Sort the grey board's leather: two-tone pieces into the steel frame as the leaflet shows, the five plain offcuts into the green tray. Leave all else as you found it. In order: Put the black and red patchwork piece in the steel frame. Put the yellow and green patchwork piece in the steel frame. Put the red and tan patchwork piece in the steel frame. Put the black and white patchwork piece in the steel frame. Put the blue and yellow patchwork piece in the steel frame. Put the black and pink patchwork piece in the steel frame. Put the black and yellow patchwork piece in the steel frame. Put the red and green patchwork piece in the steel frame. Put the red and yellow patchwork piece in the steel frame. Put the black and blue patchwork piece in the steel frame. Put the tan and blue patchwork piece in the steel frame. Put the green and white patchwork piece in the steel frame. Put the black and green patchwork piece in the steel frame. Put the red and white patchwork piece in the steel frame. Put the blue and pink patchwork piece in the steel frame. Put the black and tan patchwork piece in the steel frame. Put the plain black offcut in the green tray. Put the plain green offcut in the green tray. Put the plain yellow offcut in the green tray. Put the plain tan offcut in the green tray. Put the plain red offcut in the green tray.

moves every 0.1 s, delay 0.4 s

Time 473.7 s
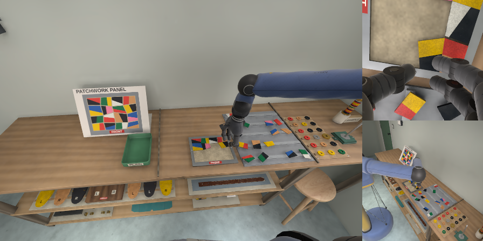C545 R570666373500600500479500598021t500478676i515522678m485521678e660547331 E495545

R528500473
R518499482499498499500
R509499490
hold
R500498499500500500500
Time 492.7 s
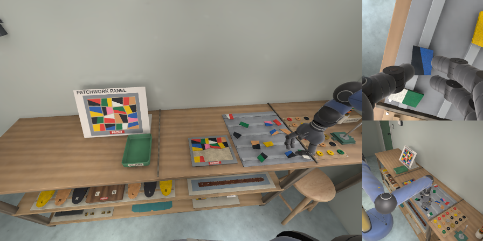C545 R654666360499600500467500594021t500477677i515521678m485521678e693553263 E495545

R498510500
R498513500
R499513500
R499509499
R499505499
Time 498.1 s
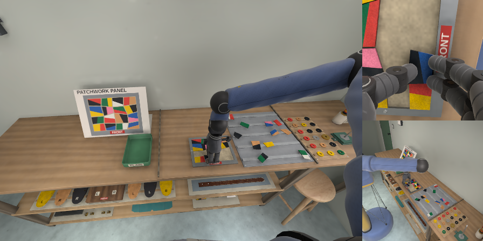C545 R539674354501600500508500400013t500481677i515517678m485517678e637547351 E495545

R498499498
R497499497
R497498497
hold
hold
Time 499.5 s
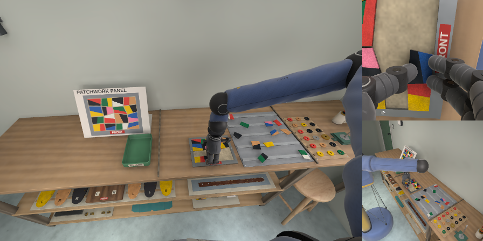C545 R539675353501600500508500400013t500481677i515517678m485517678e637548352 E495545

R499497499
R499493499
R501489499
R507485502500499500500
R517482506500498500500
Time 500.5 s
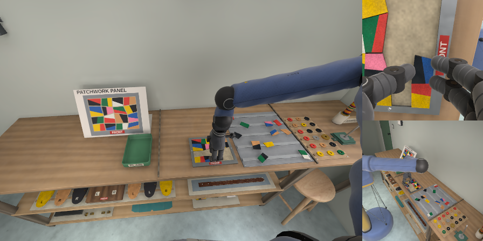C545 R544669355500600500510500401020t500478677i515520678m485520678e642545348 E495545

R559499523500496499500e533502461
R559498524501496499500e530502462
R559498524501496499500e525502466
R560498524501495499500e519502471
R559499524501495499500e517504474
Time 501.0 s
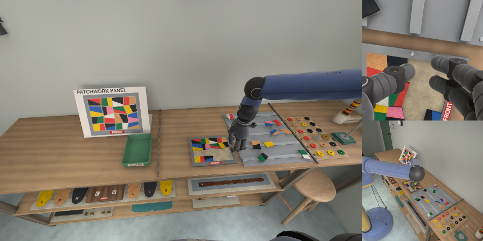C545 R575666368500600499518499402020t500478677i515520678m485520678e663542327 E495545

R559499525501496499500e513503479
R560498524501496499500e510502482
R560498524501496499500e509502484
R558497524501496499500e506502489
R557498523501496499500e502501496
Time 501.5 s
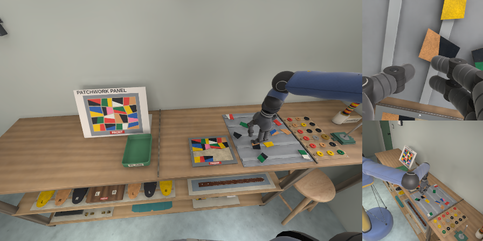C545 R609667382499600499526500404020t500478677i515520678m485520678e676544309 E495545

R551498521501496499500e500501500
R537498516
R522498509501499499500
R509497504
hold
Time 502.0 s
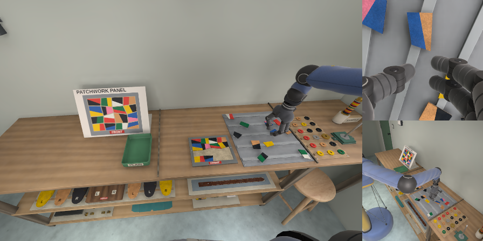C545 R641666395499600499534500406020t500478677i515520678m485520678e680544301 E495545

R498498500
hold
hold
hold
R499504499500499500500
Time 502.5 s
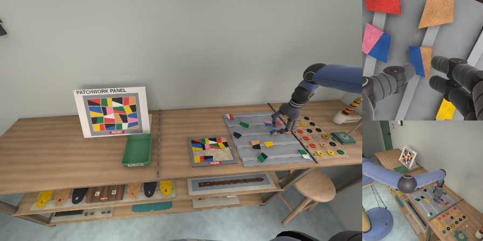C545 R650666399499600500535500406020t500478677i515520678m485520678e680544301 E495545

R499510499
R499513499
R500512499
R500509499
R499505499
R499502498
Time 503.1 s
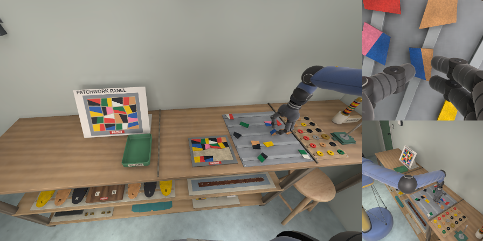C545 R650670399499600500536500407020t500478677i515520678m485520678e680544302 E495545

hold
hold
Rt500504500i500496500m500496500
Rt500505500m500495500
Rt500505500i500496500
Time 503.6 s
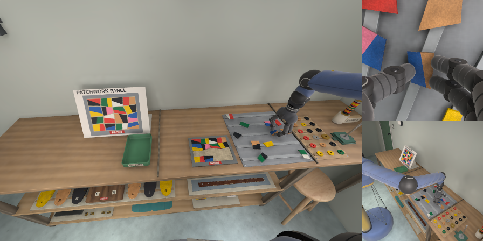C545 R650674399500600500536500407020t500478677i515520678m485520678e679546303 E495545

Rt500505500i500495500m500494500
Rt500501500i500500501m500494500
Rt500503499i500499499m500498499
Rt500506497i500496498m500496498
Rt500510496i500494497m500493496
Rt500511495i500492497m500492496
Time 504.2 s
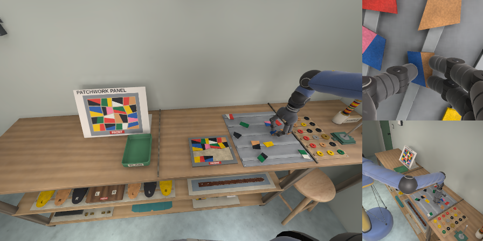C545 R650674399499600500536500407013t500482677i515517678m485517679e679546303 E495545

Rm500492497
hold
Rt500511496
hold
R499498499
R499492499
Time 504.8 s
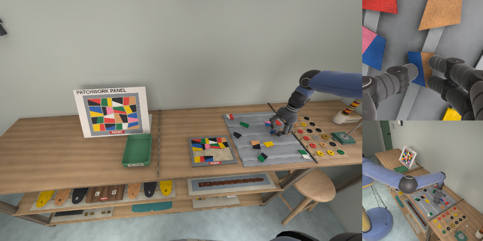C545 R650674399500600500536500407012t500482677i515517678m485517678e679546303 E495545

R497487498
R491489495
R481494490500501499500
R466497482500503499500e500499500
R452498475500505500500e500499500
R444498471499505500500e499501503
R441499469499505500500e496500508
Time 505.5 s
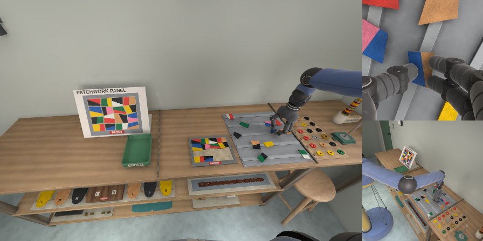C545 R648671398500600500536500407012t500482677i515517678m485517678e680545302 E495545

R439499468499506501500
R439498468499506501500
R440499468499505501500
R439499469499505501500e487501522
R439499469500506501500e482497527
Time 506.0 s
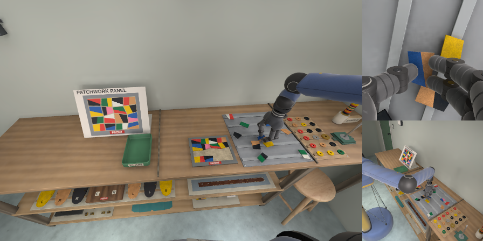C545 R620671384501600500527500404012t500482677i515517678m485517678e680545303 E495545

R439500469499506501500
R442501470499505501500
R447504472499504500500
R461505480499503500500
R474504487499502501500e488502515
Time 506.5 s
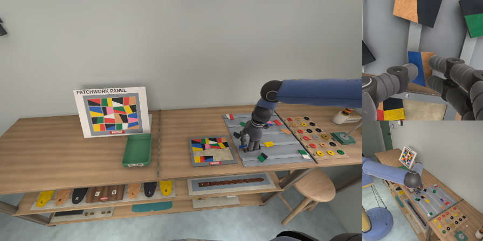C545 R588671367501600500517500401012t500482677i515517678m485517678e673544314 E495545

R488502493500501501500
hold
hold
hold
R499501499
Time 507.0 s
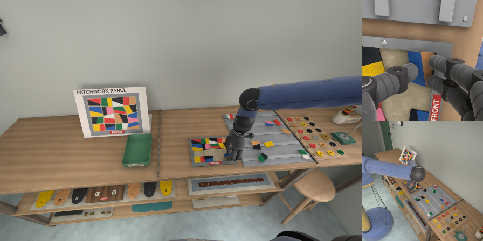C545 R567673356501600499511499401012t500482677i515517678m485517678e662546329 E495545

R498502498
R499502498
R499501499
R499501499
R499501499
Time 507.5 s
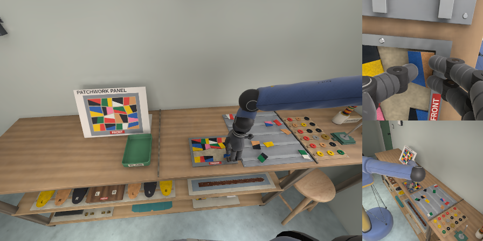C545 R566674356501600499511499401012t500482677i515517678m485517678e661546330 E495545

hold
hold
R500499498
R501499497
hold
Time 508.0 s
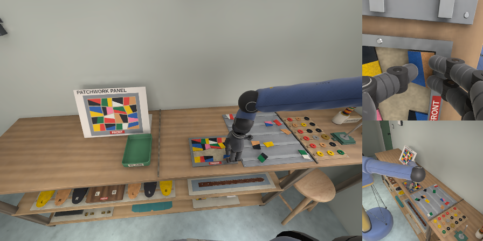C545 R566675356501600499511499401012t500482677i515517678m485517678e661547330 E495545

hold
R500499499
hold
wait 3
R500499499
R500499499500500499500
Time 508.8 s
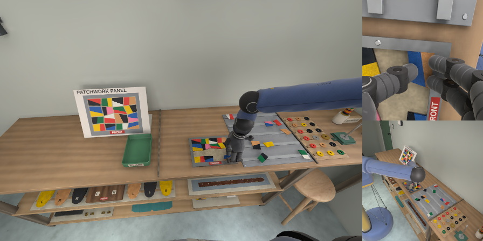C545 R567675355500600499510499401012t500482677i515517678m485517678e661547329 E495545

hold
hold
Rt500509496i500493497m500493497
Rt500504498i500497499m500497499
Rt500499500i500501500m500502500
Rt500497500i500503500m500503500
Rt500496500m500504500
Rt500497500
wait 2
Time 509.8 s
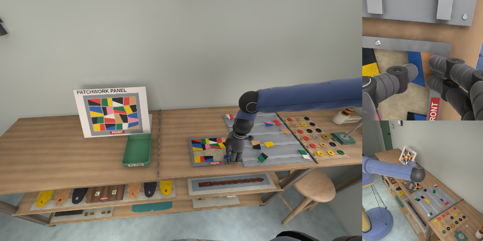C545 R567676355501600499510499401013t500482677i515517678m485517678e661547330 E495545

R499498499
hold
R499496499
R499491499
R504486499500502500500t500501500i500499500m500499500
R512483499500506500500
R527483500500512500500
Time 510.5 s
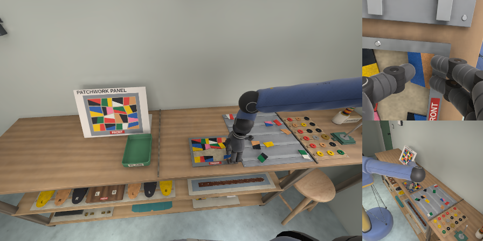C545 R567675355501600499510499401019t500478677i515520678m485520678e661547330 E495545

R544486501500519500500e534498455
R556490501501525500500e538499445
R563495501501528500500
R564498501500528500500
R564499501500529499500
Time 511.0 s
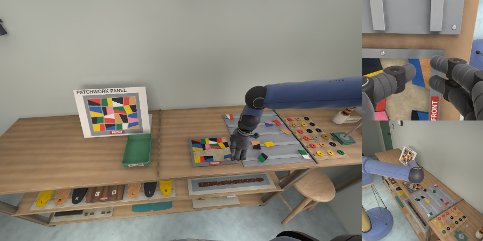C545 R574669355501600499501499400018t500479677i515519678m485520678e667545322 E495545

R564498502500529499500
R564498502500528499500
R564499502501528499500
R564498502501529499500
R564498501500529499500
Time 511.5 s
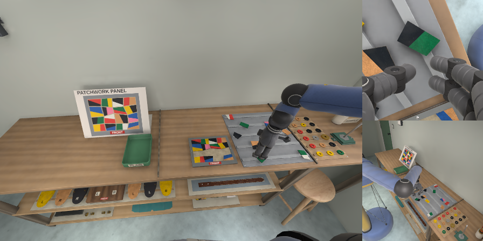C545 R607667357500600500451500413018t500479677i515519678m485519678e685548292 E495545

R564498502500529499500
R562499502500528499500
R559498502501526499500
R548498501501521499500
R533498500500515499500
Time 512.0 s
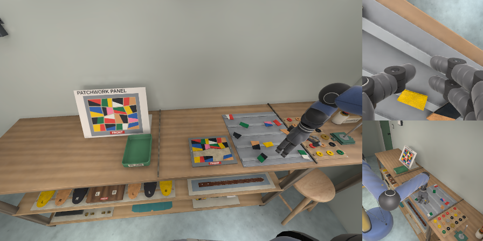C545 R643667358499600500413499451018t500479677i515519678m485519678e693553268 E495545

R517498500500508499500
hold
hold
hold
hold
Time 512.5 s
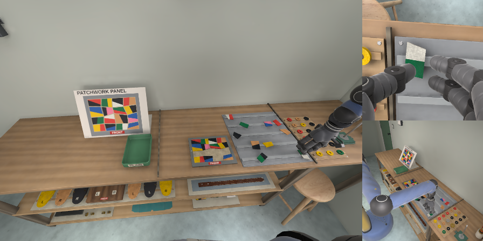C545 R671667359499600500400499493017t500479677i515519678m485519678e694554258 E495545

hold
hold
R498498500
hold
hold
hold
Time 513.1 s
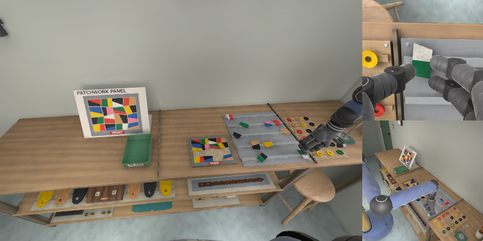C545 R673667359500600500400500495017t500479677i515519678m485519678e694554257 E495545

R499504499
R498510499
R498513499500499500500
R499513499
R499509499
R499504499
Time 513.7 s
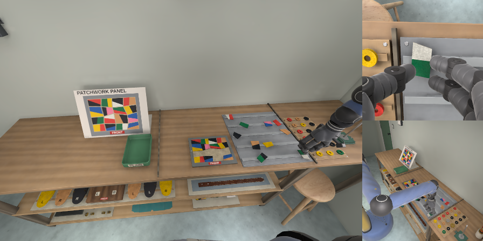C545 R673668360500600500400500495017t500479677i515519678m485519678e694554258 E495545

R499501498
hold
hold
Rt500504500i500496500m500496500
Rt500505500i500495500m500495500
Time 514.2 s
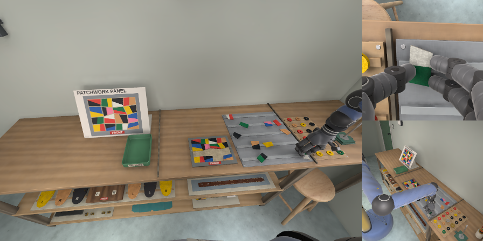C545 R672675360500600500400500494017t500479677i515519678m485519678e694554259 E495545

Rt500505500
R499499499t500505500i500499500m500499500
Rt500502499i500499499m500499499
Rt500505497i500496498m500496498
Rt500508496i500493497m500493497
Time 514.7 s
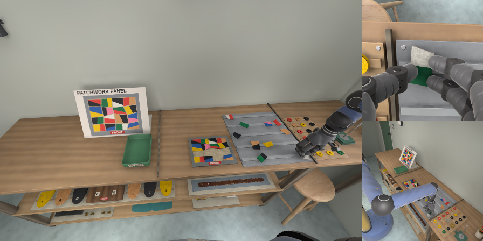C545 R673675359500600500400500494011t500483677i515516678m485517678e694554259 E495545

Rt500510496i500492497m500492497
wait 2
R499492499
R498486499
R490489499500497500500
R479495498500492500500
R462498498500486499500
R448498498500481499500
R438498497500477500500
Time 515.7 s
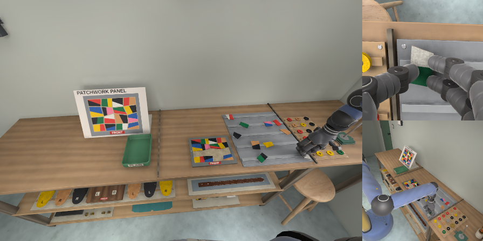C545 R672672359500600500400500495010t500484676i515516678m485516678e694554258 E495545

R434498496500475500500
R433499496499475500500e493498533
R434498497499475500500e491497537
R433498497499475501500e489496539
R433499496499476501500e485498543
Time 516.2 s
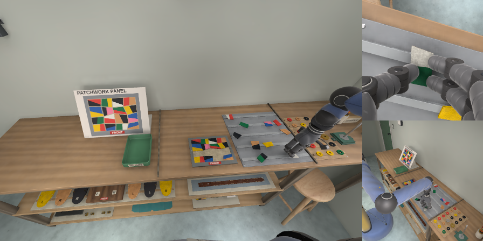C545 R650671359501600500406501466010t500484676i515516678m485516678e693554265 E495545

R434498497500476500500e482498547
R434499496500475500500e479499549
R434499496499475501500e475500551
R433498497499475501500e470501554
R434498497499476500500e466500555
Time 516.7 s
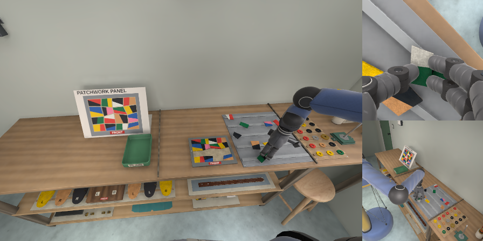C545 R614671357501600500432501427010t500484676i515516678m485516678e687553287 E495545

R434499496499476500500e462501555
R437502496499476500500
R442505497500478501500e460503546
R458506497500485501500e468497533
R474504497500491501500
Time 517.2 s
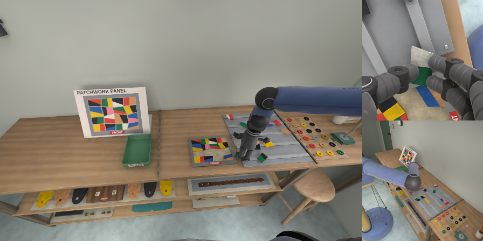C545 R579671356502600499473500404010t500484676i515516678m485516678e670552318 E495545

R488501498500495501500
Re498493502
R499499499
Re500496500
hold
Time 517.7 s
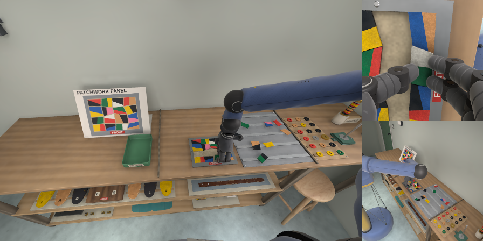C545 R553674354503600499507499400010t500484676i515516678m485516678e650551341 E495545

hold
hold
hold
R501499499
hold
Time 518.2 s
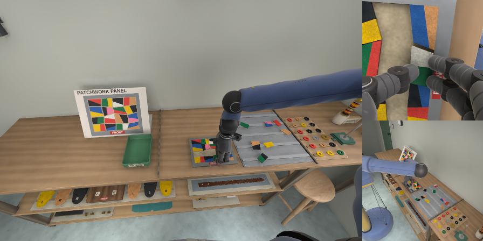C545 R552674354502600499509499400010t500484676i515516678m485516678e649550342 E495545

hold
hold
R500499499
R500500499500501501500
R500501499
